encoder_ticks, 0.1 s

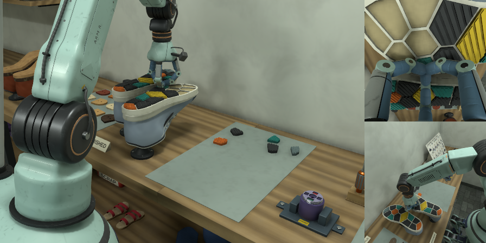R joints -27 17 95 -6 58 -123, 427 222 166, 1 1 -100, -89 45 0, 0, tips 0 -6 130, 6 4 130, -6 4 130. Torso joints 184. Base. Camera -301 -620 542, 63 66 -41, 72 -70 0
1735,2240,3130,1985,2710,648,0,0,-6,130,6,4,130,-6,4,130,184,0,0,2048

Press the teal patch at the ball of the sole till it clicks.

1737,2257,3134,1984,2697,648,0,0,0,128,-2,-1,126,2,-1,126,183,0,0,2048
